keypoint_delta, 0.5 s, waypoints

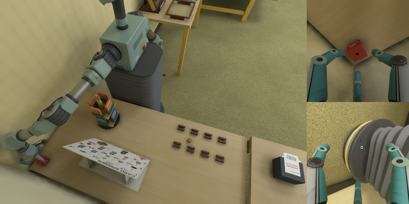R 12 1413 1131, -4 87 -49, -67 -39 -63, 142, tips 0 -82 147, 71 41 147, -71 41 147. L -719 1000 233, -6 99 -13, 93 0 -38, 76, tips 0 46 147, 39 -23 147, -40 -23 147. Base. Camera 1820, -1 85 53, 100 1 0

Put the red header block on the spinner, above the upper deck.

R500500500m500500500 L501546498504499499496499503t500500500i500500500m500500500 B500500500
